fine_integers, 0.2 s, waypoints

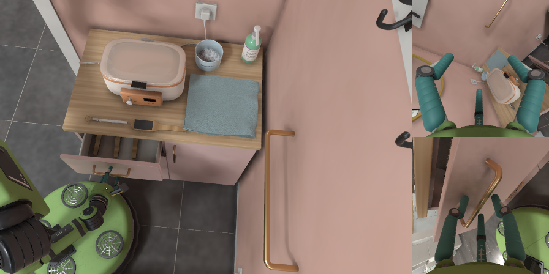R 304 -30 148, 58 58 -57, 41 -81 -41, 50. L 361 220 821, 58 -77 -28, -80 -47 -38, 102. Camera 318 -477 1396, 29 25 -92, 76 -65 7
30407,-2952,14779,-23553,-3134,-9797,4977,36112,22037,82092,18010,-14141,16679,10200

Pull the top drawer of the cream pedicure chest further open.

30526,-2830,14588,-23568,-3130,-9797,4976,36090,22030,82110,18007,-14143,16682,10200
